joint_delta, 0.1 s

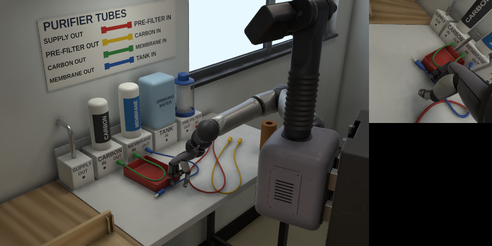R joints 89 68 78 130 -122 -58 76, 429 -107 30, -14 25 -96, 99 2 -14, 20, tips 13 18 104, 12 64 105, 6 37 62, -9 34 55. Torso joints 744. Base. Camera -151 869 767, 45 -79 -42, -87 -49 -1

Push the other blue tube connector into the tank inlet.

R517419498512457403566500t500500500i500499500m500500500r500500500 B500500500
